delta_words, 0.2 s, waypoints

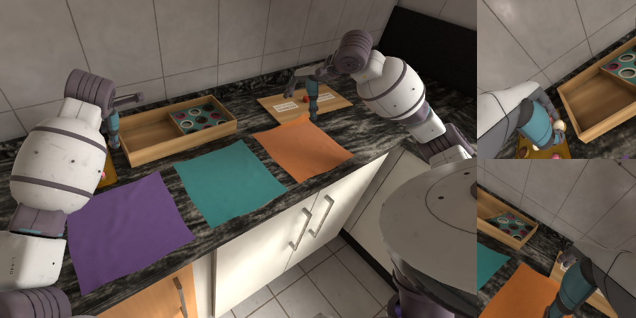R 247 490 792, 0 100 0, -47 0 88, 119, tips 21 -14 152, 30 130 154, 6 130 155. L -342 546 626, -1 100 0, 54 0 -84, 12, tips 21 -36 154, 23 -83 155, 9 -54 87. Base. Camera 662, 5 70 72, 100 -7 0

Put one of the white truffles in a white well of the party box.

R right 0 tipaway 0 L right 33 down 1 away 35 tipaway 0 close 12t500497499i500503499m500500500 B500500500
